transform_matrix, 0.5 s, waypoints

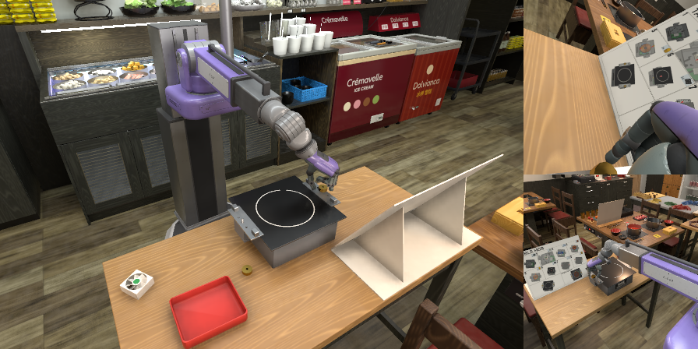R 714 65 115, -2 0 -100, 67 74 -1, 18, tips 15 21 122, 15 73 123, 7 35 82, -8 30 75, -18 31 65. Base. Camera 1265 -534 668, -70 47 -54, 56 83 0
matrix: -0.743 0.669 -0.017 0.714 0.669 0.743 0.000 0.065 0.013 -0.011 -1.000 0.115; gripper: 0.018; thumb: 0.015 0.021 0.122; index: 0.015 0.073 0.123; middle: 0.007 0.035 0.082; ring: -0.008 0.030 0.075; little: -0.018 0.031 0.065
base: 0.000 0.000 0.000

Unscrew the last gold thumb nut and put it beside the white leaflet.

matrix: 0.254 0.967 -0.003 0.715 0.967 -0.254 -0.004 0.065 -0.004 -0.002 -1.000 0.115; index: 0.015 0.074 0.123; middle: 0.006 0.036 0.086; ring: -0.009 0.031 0.078; little: -0.018 0.032 0.071
